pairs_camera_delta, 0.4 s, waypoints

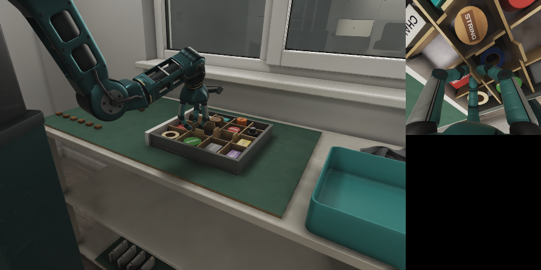R -29 -31 876, -2 88 47, -13 46 -88, 13, tips 0 -16 152, 13 8 152, -12 7 152. Base. Camera 407, 1 -90 -43

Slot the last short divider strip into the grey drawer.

position x=+0 y=-10 z=-5 rotation rx=+0.1 ry=+0.0 rz=+0.0 grip=+4 thumb thumb_x=+0 thumb_y=-1 thumb_z=+0 index index_x=+1 index_y=+1 index_z=+1 middle middle_x=-3 middle_y=+1 middle_z=+1 | base forward=+0 left=+0 turn_left=+0.0
